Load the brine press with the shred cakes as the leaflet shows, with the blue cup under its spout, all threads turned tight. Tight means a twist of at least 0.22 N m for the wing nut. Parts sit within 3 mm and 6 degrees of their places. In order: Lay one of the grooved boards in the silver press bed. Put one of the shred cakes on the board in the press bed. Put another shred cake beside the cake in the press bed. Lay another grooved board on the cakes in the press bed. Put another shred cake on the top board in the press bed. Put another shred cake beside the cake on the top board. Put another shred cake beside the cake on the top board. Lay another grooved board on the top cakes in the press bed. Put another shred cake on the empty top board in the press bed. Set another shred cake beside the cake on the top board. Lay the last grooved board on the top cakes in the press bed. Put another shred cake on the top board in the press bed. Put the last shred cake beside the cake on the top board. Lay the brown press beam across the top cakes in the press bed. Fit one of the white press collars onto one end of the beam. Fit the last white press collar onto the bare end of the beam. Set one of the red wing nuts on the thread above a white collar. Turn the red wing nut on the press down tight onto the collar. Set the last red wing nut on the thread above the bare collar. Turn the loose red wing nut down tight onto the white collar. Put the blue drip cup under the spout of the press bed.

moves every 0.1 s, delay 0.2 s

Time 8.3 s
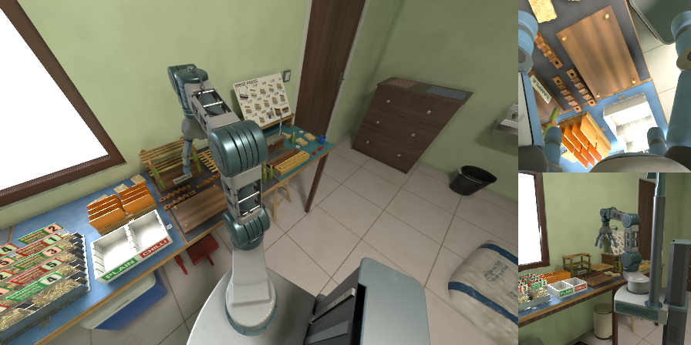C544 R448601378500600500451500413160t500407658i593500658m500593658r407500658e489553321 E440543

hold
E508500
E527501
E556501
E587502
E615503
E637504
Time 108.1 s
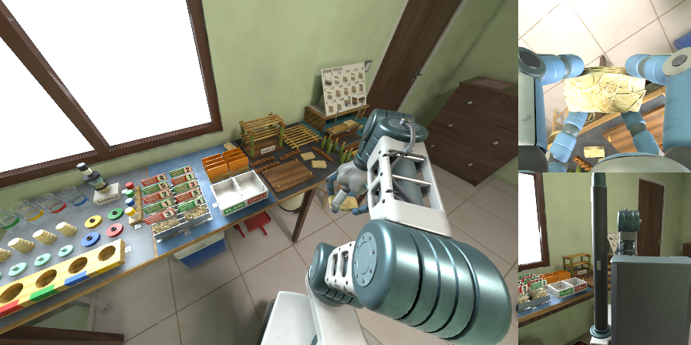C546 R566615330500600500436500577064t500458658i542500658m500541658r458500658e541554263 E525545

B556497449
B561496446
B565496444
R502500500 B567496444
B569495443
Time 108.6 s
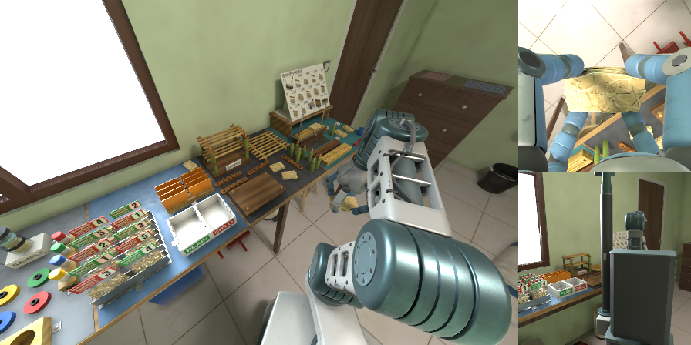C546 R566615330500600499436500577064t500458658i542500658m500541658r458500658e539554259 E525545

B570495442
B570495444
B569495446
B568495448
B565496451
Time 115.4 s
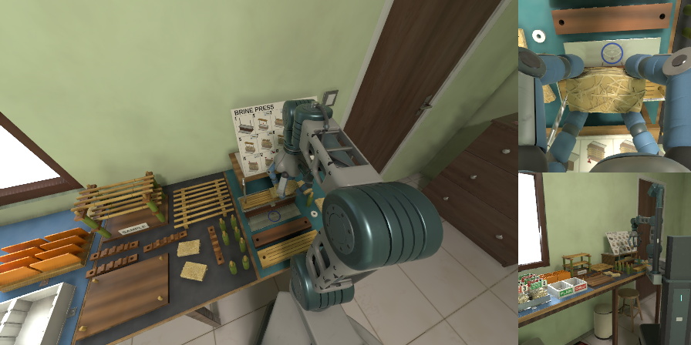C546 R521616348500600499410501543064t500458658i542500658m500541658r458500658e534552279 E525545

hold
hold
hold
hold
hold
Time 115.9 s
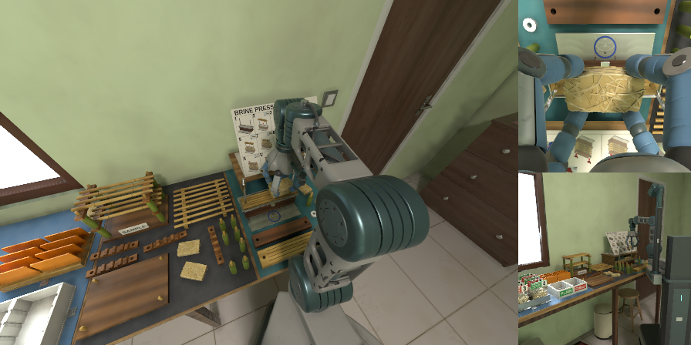C546 R518617349500600500409500541064t500458658i542500658m500541658r458500658e534552279 E525545

R493504506
R484508514
R473515523
R467522528
R467532528e478508532
R471541524
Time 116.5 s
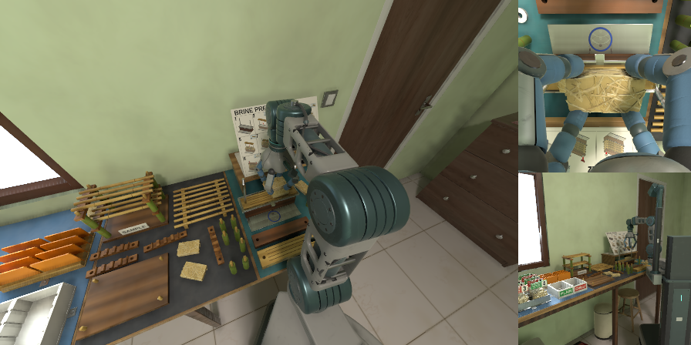C546 R510621356501600499409501541064t500458658i542500658m500541658r458500658e529553289 E525545

R480547516
R489548509
R496539503
R499526500
R501512499
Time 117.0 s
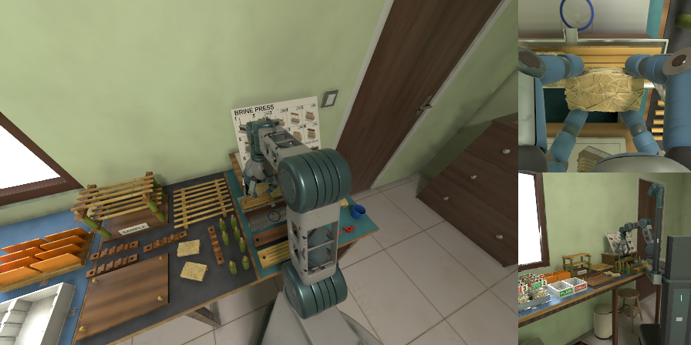C546 R499644365501600499409501541064t500458658i542500658m500541658r458500658e521558301 E525545

hold
R501500500
hold
hold
hold
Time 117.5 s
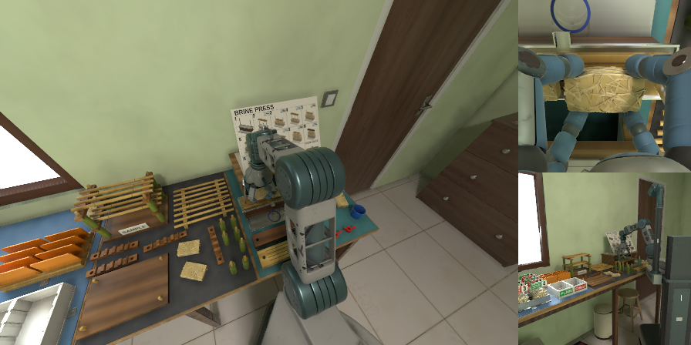C546 R499649365500600500409500541064t500458658i542500658m500541658r458500658e521558302 E525545

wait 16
R499506500
R499512500
R499514500
R500511500500499500500
R500506500
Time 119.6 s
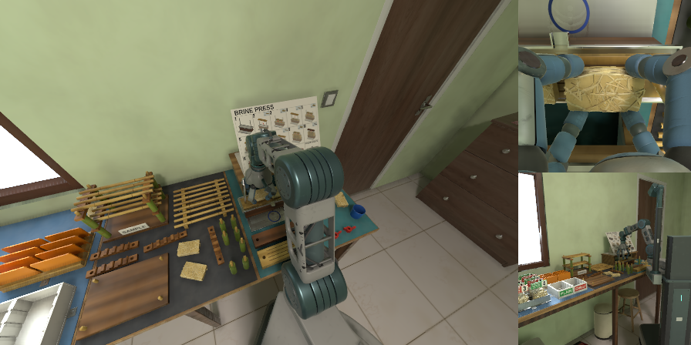C546 R499653365500600499409501541064t500458658i542500658m500541658r458500658e520559303 E525545

hold
hold
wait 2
Rt500502500i498500500m500498499r502500500
Rt500497500i503500500m500503499r497500500
Rt500491500i508500500m500509500r491500500
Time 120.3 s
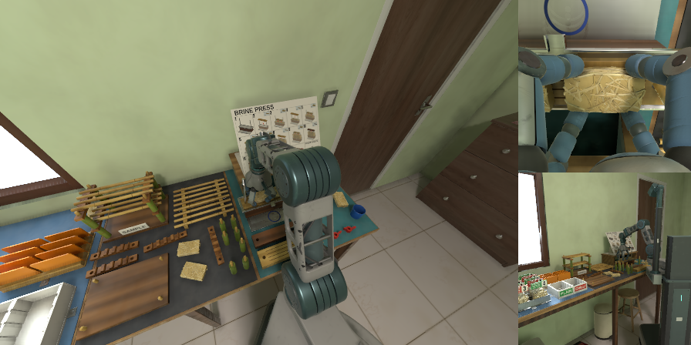C546 R498655365500600500408500540064t500458658i542500658m500541658r458500658e520559304 E525545

Rt500491500i509500500m500510500r490500500
Rt500492499i508500499m500509499r491500499
Rt500496499m500505499r495500499
Rt500499500i502500500m500502500r499500500
hold
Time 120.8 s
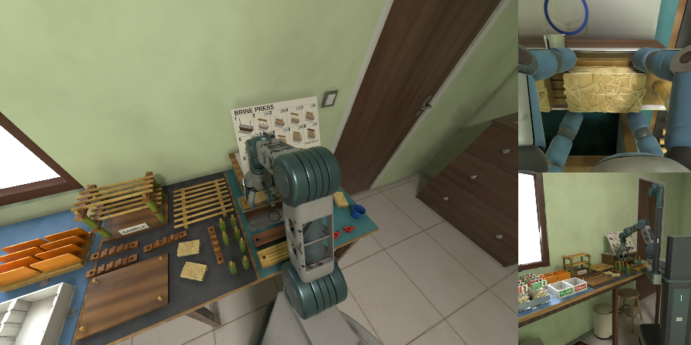C546 R498655365500600500408500540087t500447657i553500657m500553657r447500657e520559304 E525545

Rm500499500
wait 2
R500489500t500495500i505500500m500505500r495500500
R500475500m500505500
R501458500
R501447500
R500443500
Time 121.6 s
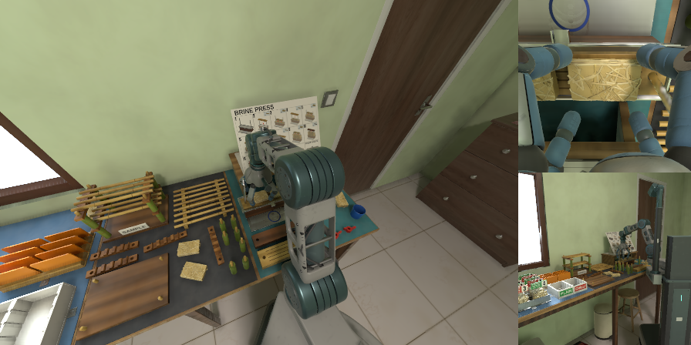C546 R499642366500600500408500540094t500443658i557500658m500557657r444500658e522558301 E525545

R501446499
R505462492
R510481484
R517501471e508492471
R524515460499501500500
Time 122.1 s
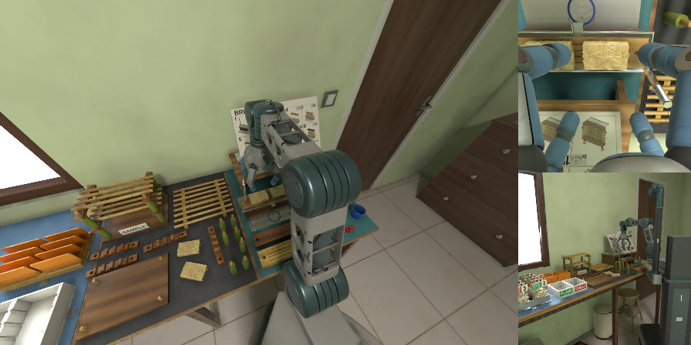C546 R500622362500600500408500540095t500443658i557500658m500557657r443500658e525555294 E525545

R527522453
R529524452
R529524451
R529524450
R530525450
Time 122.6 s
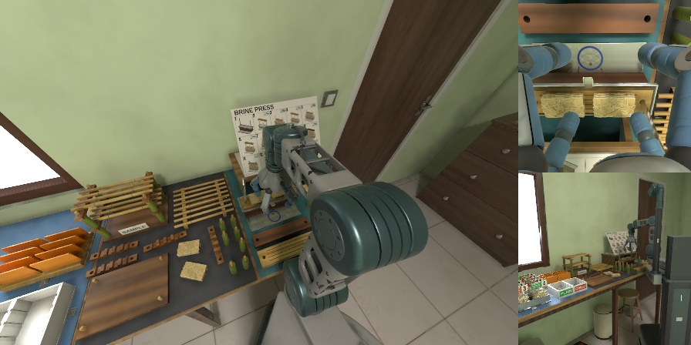C546 R515633338500600500409500541095t500443658i557500658m500557657r443500658e533552270 E525545

R528524453e507512455
R519516467
R510509482
R507505490e492503491
R506504491e477501491
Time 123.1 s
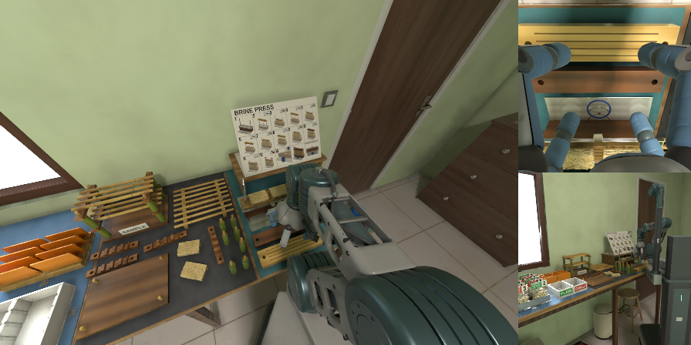C546 R527643319500600500409500541095t500443658i557500658m500557657r443500658e537557251 E525545

R504504490e461498493
R505505490e457496495
R506505490e468497496
R507505490500501500500e479498496
R507505490e482497497
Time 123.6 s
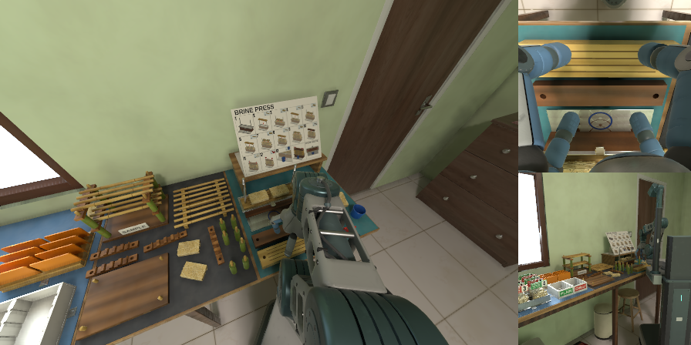C546 R530646314500600499409500541095t500443658i557500658m500557657r443500658e521557246 E525545

R507506488e479496498
R509507484500500499500e477495498
R508506486e484496499
R505503493e493498499
hold
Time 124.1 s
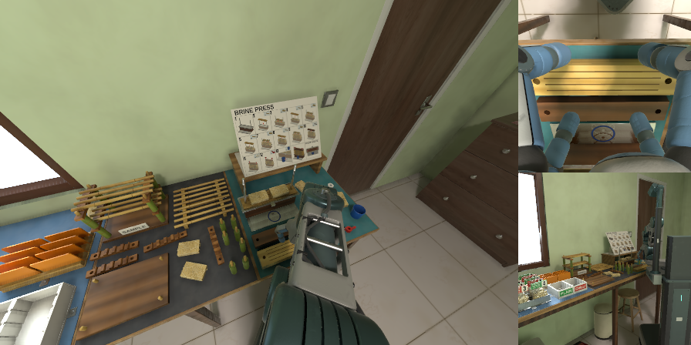C546 R534649307500600500409500541095t500443658i557500658m500557657r443500658e510555246 E525545

hold
R499501501
R498507506
R496515512e507493520
R494524519e510491532
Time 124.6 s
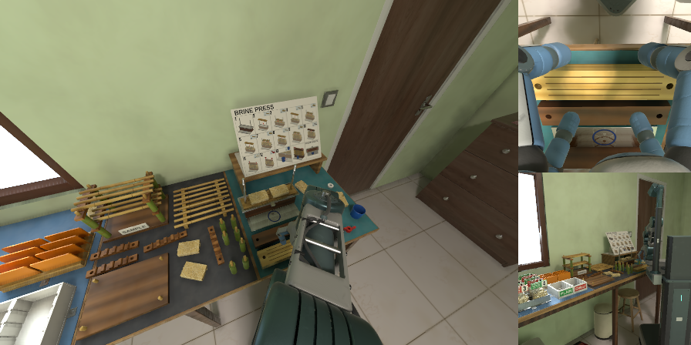C546 R534651308500600499409500541095t500443658i557500658m500557657r443500658e511554247 E525545

R492529522e511494539
R494527518e508498534
R497523510e504501524
R499518504e502503516
R500516501e502503511
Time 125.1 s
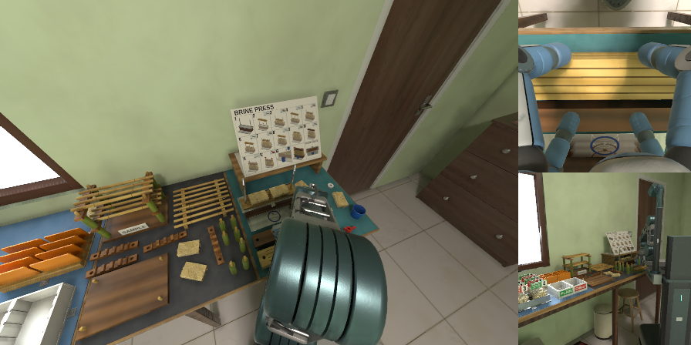C546 R531665316500600499409501542095t500443658i557500658m500557657r443500658e515552264 E525545

R500514500e502503509
R500512500e502503508
R500507499
hold
hold
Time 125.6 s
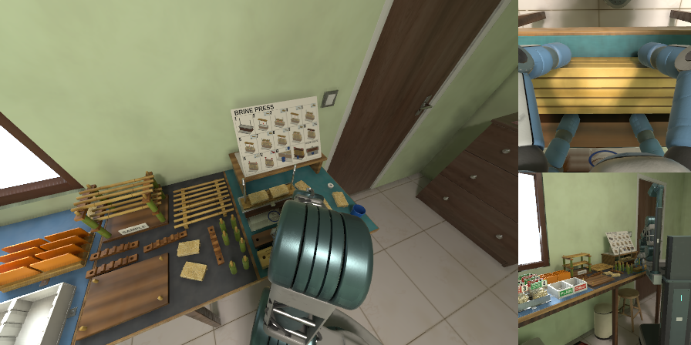C546 R530671316500600499409500542095t500443658i557500658m500557657r443500658e516553269 E525545

hold
Rt500505500i495500500m500495500r505500500
hold
Rt500505500m500495500r505500500
Rt500505500i495500500m500495500r505500500
Rt500501500i499500500m500499500r501500500
Rt500506499i490500498m500491499r510500498
Rt500512498i481500496m500481497r519500496
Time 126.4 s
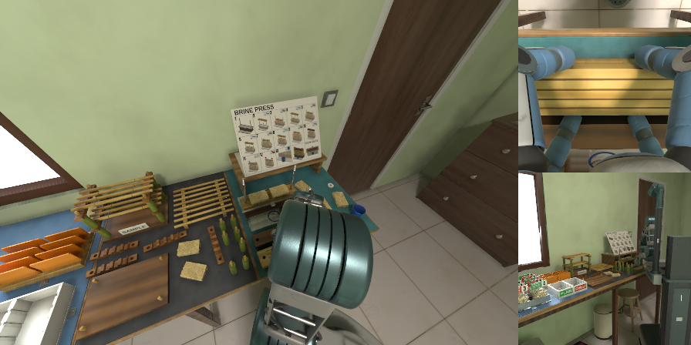C546 R530671316500600499409500542084t500449657i552500658m500552657r448500658e516553269 E525545

Rt500516496i475500494m500475494r526500494
R500494501
R499483503
R497469508
R495456516
R492449523
R490446528
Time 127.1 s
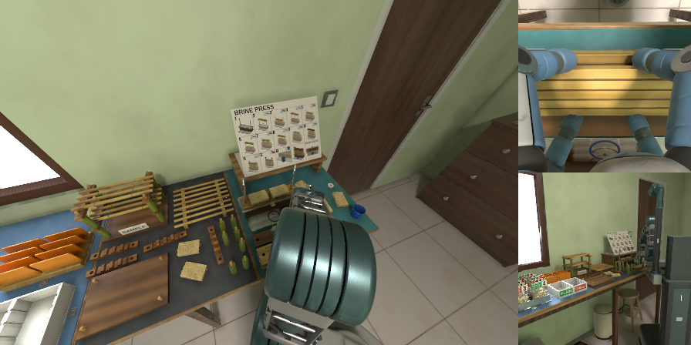C546 R530661319500600500409500542081t500450657i550500657m500550657r450500657e514552263 E525545

R489446530
R489447530
R489448531
R488449533e501503523
R487454538500499501500
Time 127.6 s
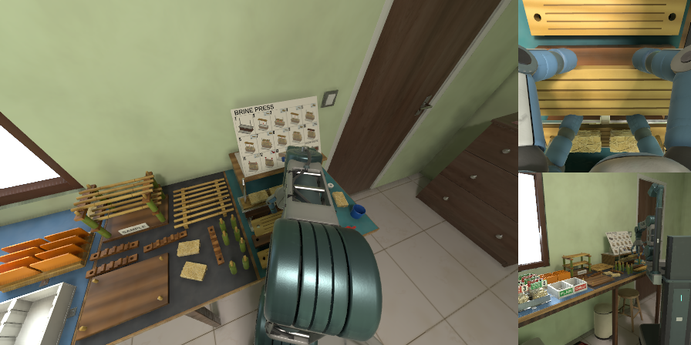C546 R524633334501600500409501542081t500450657i550500657m500550657r450500657e514552265 E525545

R484462544
R483474551
R481486554
R482495547
R488500535
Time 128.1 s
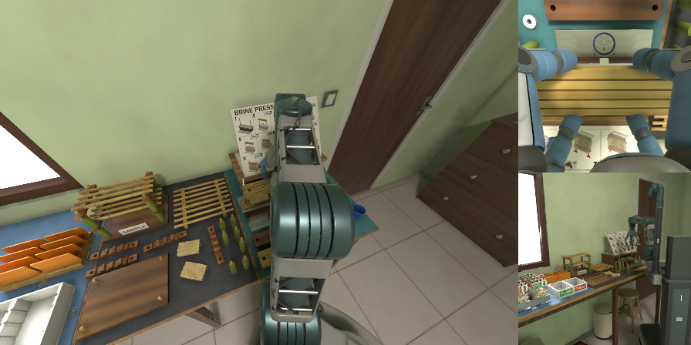C546 R515612356500600499409500541081t500450657i550500657m500550657r450500657e516557288 E525545

R493501521
R496500509
hold
hold
hold
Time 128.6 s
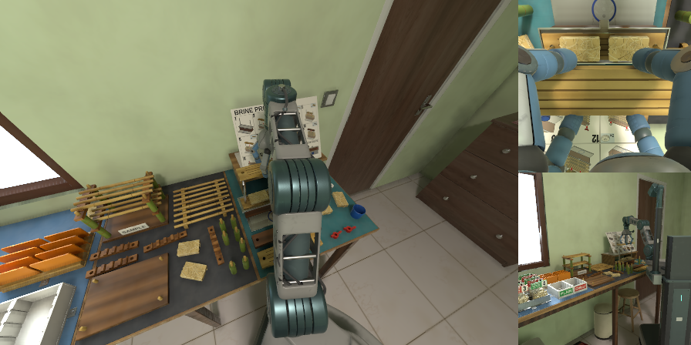C546 R510612369500600499409500541081t500450657i550500657m500550657r450500657e516561299 E525545

hold
R500507501
R500513502
R499515502
R500513501
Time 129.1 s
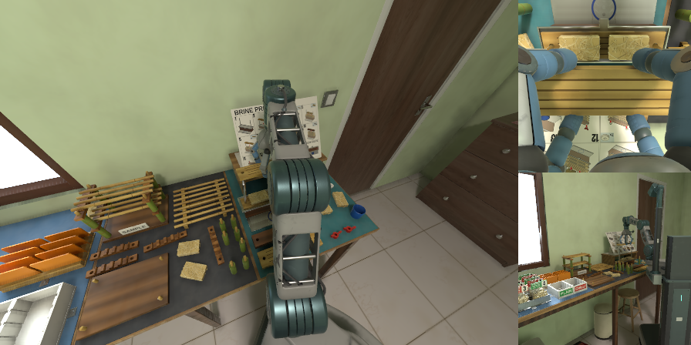C546 R510614369500600500409500541081t500450657i550500657m500550657r450500657e515561299 E525545

R501509500e494504500
R501506500e494505500
R499504499
hold
hold
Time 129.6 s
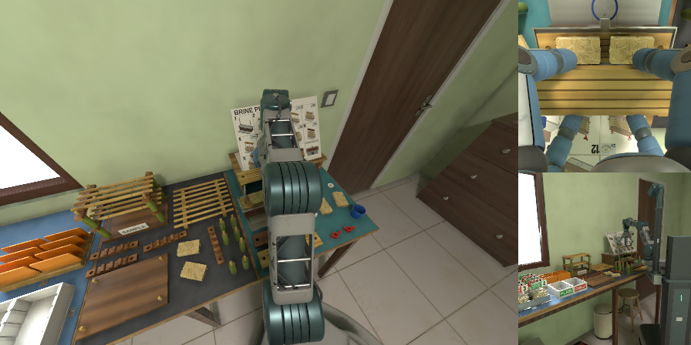C546 R510619370500600499409500541081t500450657i550500657m500550657r450500657e513563299 E525545

R500500500500500500500
hold
hold
R500508500
R500518500e500503497
R500526499e502501498
